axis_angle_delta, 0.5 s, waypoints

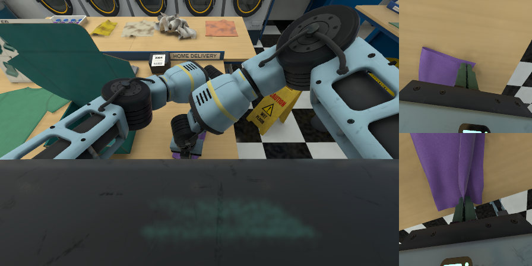R 330 45 24, 0 1 -100, -15 -99 -1, 2. L 555 -45 24, -1 1 -100, -11 -99 -1, 2. Base. Head 0 60. Camera 132 0 559, 50 0 -87, 0 -100 0

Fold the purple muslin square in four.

right position: 0.0 -0.1 0.0; gripper: 1.6
left position: 0.1 -0.6 0.0; rotation: 0.19 -0.70 -0.69 0.1; gripper: 1.4
base: 0.0 0.0 0.0
